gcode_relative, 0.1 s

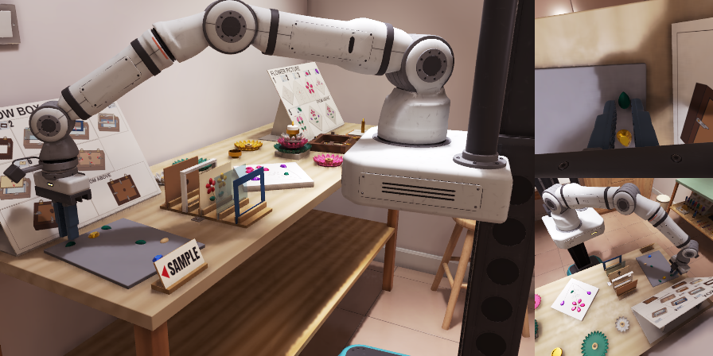R 667 398 798, 0 0 -100, 98 -18 0, 16. Base. Camera -43 1089 1200, 36 -88 -31, -93 -37 0

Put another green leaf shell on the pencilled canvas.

G91 G1 X-0.3 Y-0.1 Z-5.3 A0.0 B0.0 C-0.2 S16.2
